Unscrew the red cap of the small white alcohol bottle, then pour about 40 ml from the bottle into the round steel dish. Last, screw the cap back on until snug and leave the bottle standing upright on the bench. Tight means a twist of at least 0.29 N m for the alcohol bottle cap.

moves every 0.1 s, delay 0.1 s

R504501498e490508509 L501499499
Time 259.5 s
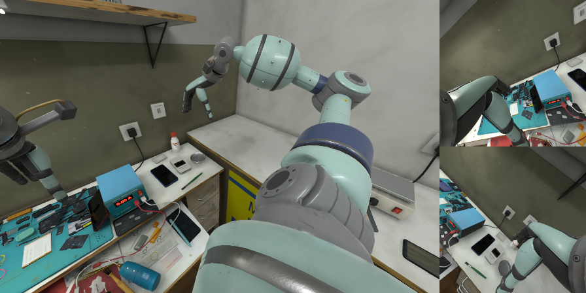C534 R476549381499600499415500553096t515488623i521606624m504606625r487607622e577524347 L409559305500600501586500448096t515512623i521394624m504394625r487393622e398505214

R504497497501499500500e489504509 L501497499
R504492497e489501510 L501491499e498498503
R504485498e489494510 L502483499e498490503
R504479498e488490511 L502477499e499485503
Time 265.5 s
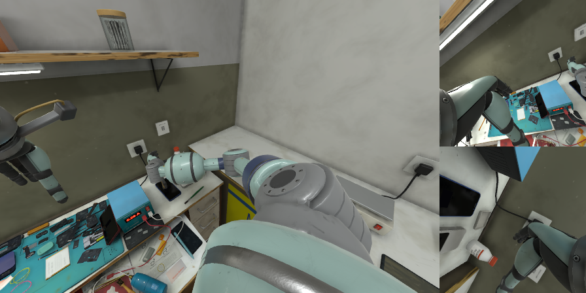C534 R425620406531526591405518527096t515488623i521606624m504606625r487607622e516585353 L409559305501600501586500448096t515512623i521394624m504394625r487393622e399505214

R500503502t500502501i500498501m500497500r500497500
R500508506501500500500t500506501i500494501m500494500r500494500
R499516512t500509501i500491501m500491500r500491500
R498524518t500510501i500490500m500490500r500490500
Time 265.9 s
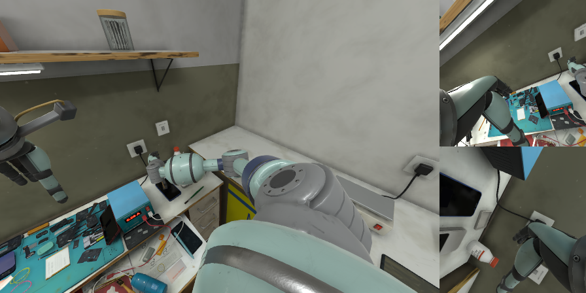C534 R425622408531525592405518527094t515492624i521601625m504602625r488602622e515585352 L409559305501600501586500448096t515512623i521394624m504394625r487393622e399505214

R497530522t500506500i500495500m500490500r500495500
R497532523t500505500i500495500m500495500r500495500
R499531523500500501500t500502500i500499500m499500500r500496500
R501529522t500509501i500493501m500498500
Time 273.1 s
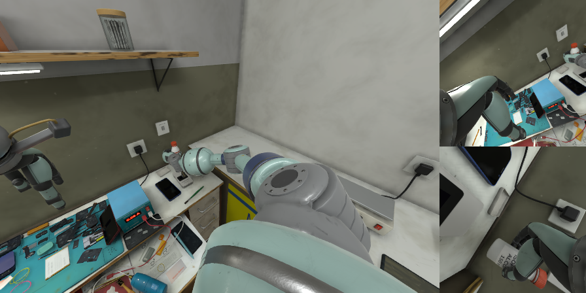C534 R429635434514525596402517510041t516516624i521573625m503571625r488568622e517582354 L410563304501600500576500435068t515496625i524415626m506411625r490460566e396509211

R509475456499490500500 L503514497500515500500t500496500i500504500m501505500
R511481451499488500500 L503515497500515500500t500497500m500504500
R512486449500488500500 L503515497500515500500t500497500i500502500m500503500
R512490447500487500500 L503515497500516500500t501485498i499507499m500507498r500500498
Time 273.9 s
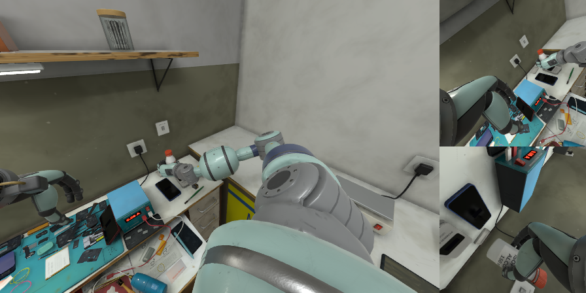C534 R436621391479526594405518474040t516517624i521573625m503571625r488568622e545570358 L411578303500600501537501407048t515484624i524421625m506422625r490460566e389520203

R508499447500485500500 L503515497500515500500
R505498447500485500500 L503515497500515500500
R502498447499484500500 L503515498500516500500
R500498448499484500500t498529492m501492497 L502515498500516499500
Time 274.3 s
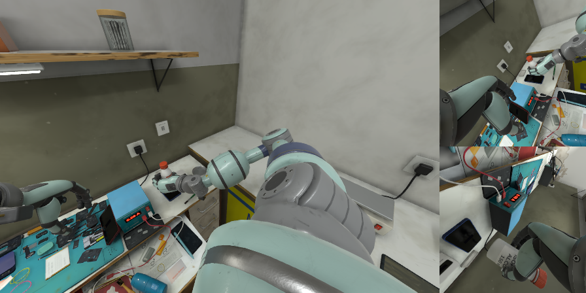C534 R437620368458526587413518453040t516517624i521573625m503571625r488568622e552568357 L412584302500600501514501401050t515486625i524421625m506421625r490460566e386526200

R497499448500484501500 L503515497500515500500
R493500448500483501500 L503512497500513500500
R490499450500483500500e484511501 L503510498500511500500
R487498451500483500500e479511502 L502507498500509500500
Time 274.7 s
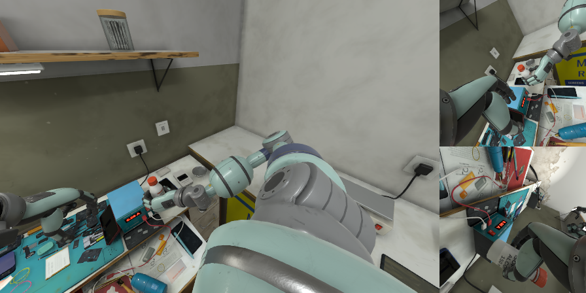C534 R434620345438526574427517433041t514516624i521573625m504571625r488569622e552570357 L412590301500600500493500400050t515486625i524421625m506421625r490460566e385532198

R484498452500483500500 L502505498500506500500
R482499452500483500500t501529493
R480500453500483500500 L502500499
R479500455500483500500
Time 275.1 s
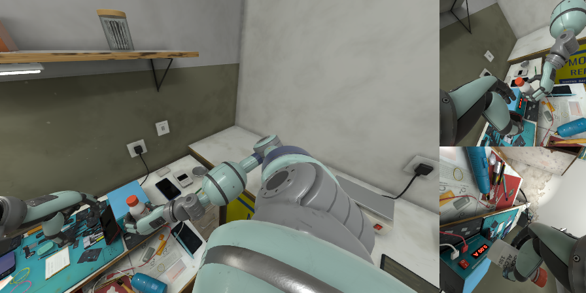C534 R426620324422526557446517418041t514516624i521573625m504571625r488569622e545574357 L412592301500600501486501401050t515486625i524421625m506421625r490460566e385534198

R479500456499483500500
R482499461499485500500
R485499467500487500500
R489499476500491500500
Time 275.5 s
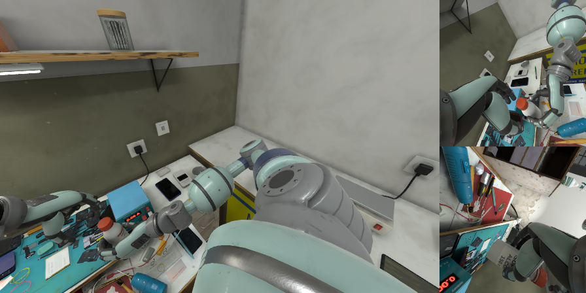C534 R417620308412526539465517408041t514516624i521573625m504571625r488569622e533579357 L412592301500600501486501401050t515486625i524421625m506421625r490460566e385534198

R494499485500494500500
R498500492
hold
hold
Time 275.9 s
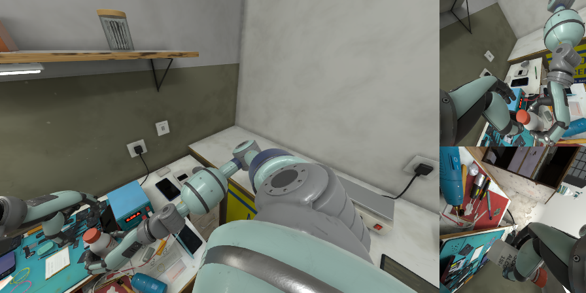C534 R413620300408526530474517405041t514516624i521573625m504571625r488569622e527579356 L412592301500600501486501401050t515486625i524421625m506421625r490460566e385534198

Rt502530493m500492498
hold
hold
L503499498
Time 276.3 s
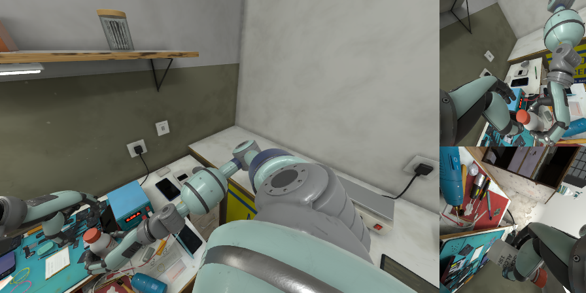C534 R413620300408526530474517405041t515516624i521573625m504571625r488569622e527579356 L412592301500600501486501401050t515486625i524421625m506421625r490460566e385534198

L504499498
L503499498
hold
hold
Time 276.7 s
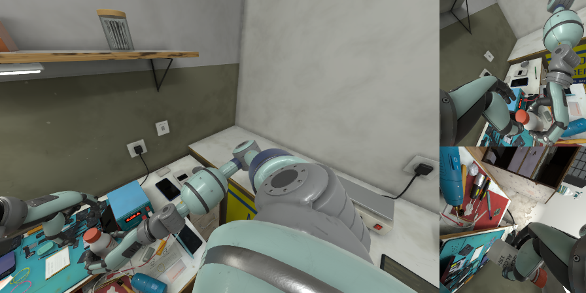C534 R413620300408526530474517405041t515516624i521573625m504571625r488569622e527579356 L413592301500600501486501401050t515486625i524421625m506421625r490460566e385534198

L501502499t500497500i500502500m500502500
L501506499t500498500
L501512499499500500500t501488498i500505499m500505499r500500499
L502517499t500498500i500501500m500501500r500500501
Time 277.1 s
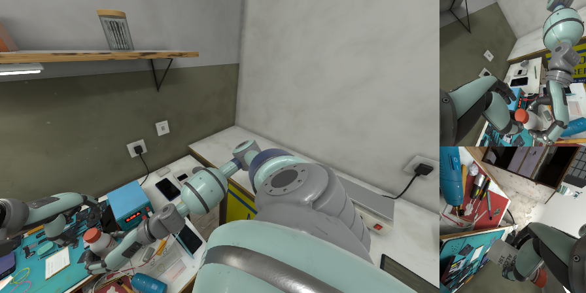C534 R413620300408526530474517405041t515516624i521573625m504571625r488569622e527579356 L412593301500600500486500401047t515484625i524422625m506422625r490460566e385534198

L502517499t500498500i500501500m500501500r500500501
L502515499t500488498i499507500m500507499r500500499
L501510499t500501500i500501500m500501500r500500499
L502506498i501500500m500500501
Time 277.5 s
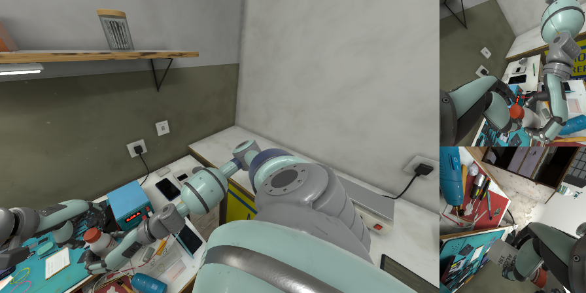C534 R413620300408526530474517405041t515516624i521573625m504571625r488569622e527579356 L412601301500600500486500401032t515474623i523428625m506427625r490460566e385538198

L502503499t499508501i501498500m500498501r500500501
hold
L502499499t500501500
hold
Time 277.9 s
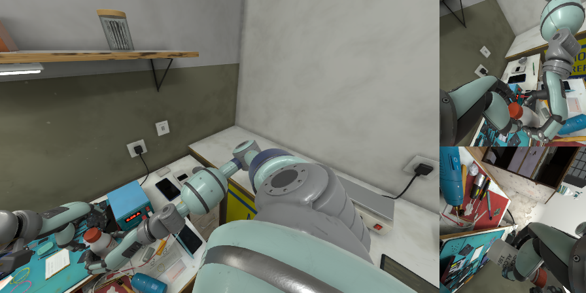C534 R413620300408526530474517405040t516516624i521573625m504571625r488569622e527579356 L412603301500600500486500401040t515481624i524426625m506426625r490460566e385540198

hold
hold
L502499499500499500500t500497500i500503500m500504500
L502499499500498500500t500495500i500504500m500505500
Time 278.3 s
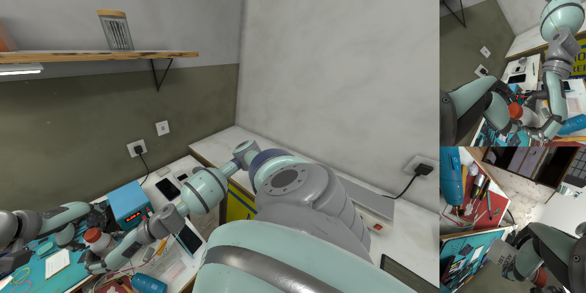C534 R413620300408526530474517405040t516516624i521573625m504571625r488569622e527579356 L412602300500600500486500401040t515481624i524426625m506426625r490460566e385540198

L503499499500498500500i500504500m500505500
Lt500496500i500504500m500505500
Lt500496500i500504500m500505500
L502500499500499500500i500504500m500501500e501499505
